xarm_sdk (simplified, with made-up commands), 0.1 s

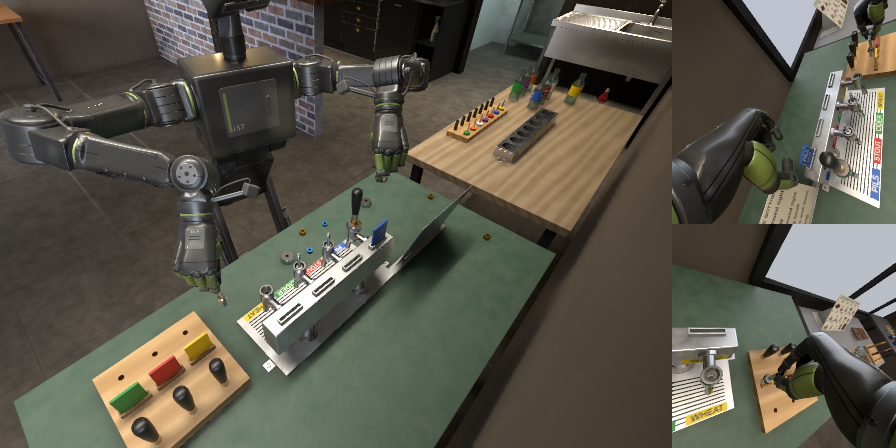R 536 -270 1030, 0 1 -100, 89 -46 0, 0, tips 15 38 124, 16 57 125, 6 44 66, -10 41 59, -21 41 53. L 513 139 1140, 5 -3 -100, -85 53 -5, 18, tips 17 -24 107, 17 -70 108, 6 -44 74, -10 -40 66, -21 -39 60. Base. Camera 1001 -297 1590, -60 40 -69, 53 85 3
right.set_servo_cartesian([535.7, -269.9, 1029.9, -180.0, -0.5, 62.6])
right.set_gripper_position(0)
right.move_thumb(15.1, 38.4, 124.5)
right.move_index(16.0, 56.7, 125.4)
right.move_middle(6.0, 44.2, 66.3)
right.move_ring(-9.6, 41.0, 59.1)
right.move_little(-21.2, 40.8, 53.2)
left.set_servo_cartesian([513.3, 138.6, 1140.1, -176.8, -0.1, -122.2])
left.set_gripper_position(157)
left.move_thumb(17.4, -24.1, 106.6)
left.move_index(17.0, -70.1, 107.9)
left.move_middle(6.4, -43.6, 73.8)
left.move_ring(-10.1, -40.3, 66.0)
left.move_little(-21.2, -39.3, 59.7)
base.move(0.0, 0.0, 0.0)

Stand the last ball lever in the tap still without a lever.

right.set_servo_cartesian([541.1, -226.5, 1043.8, -179.8, -0.6, 62.6])
right.set_gripper_position(4)
right.move_thumb(15.8, 43.9, 122.9)
right.move_index(16.8, 51.7, 123.8)
right.move_middle(6.0, 44.1, 66.1)
right.move_ring(-9.6, 41.1, 59.1)
right.move_little(-20.9, 40.9, 53.1)
left.set_servo_cartesian([506.2, 192.5, 1149.9, -177.7, -0.2, -121.6])
left.set_gripper_position(159)
left.move_thumb(17.3, -24.4, 106.4)
left.move_index(17.1, -70.2, 107.9)
left.move_middle(6.4, -43.5, 73.2)
left.move_little(-20.9, -39.3, 59.8)
